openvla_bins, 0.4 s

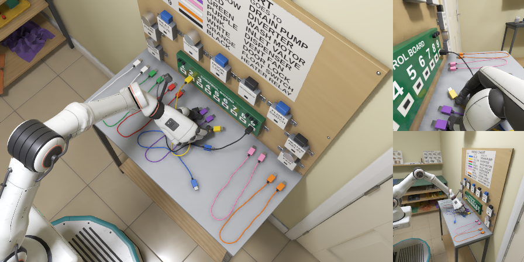R 24 -30 1470, 51 -5 86, 57 77 -30, 15, tips 21 40 177, 22 92 178, 9 61 105, -15 57 94, -31 56 85. Base. Camera 1368, -1 -38 -92

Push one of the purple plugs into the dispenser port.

130 126 130 128 128 128 27 128 128 128 128 128 128 128 128 128 128 128 128 128 128 128 128 128 128
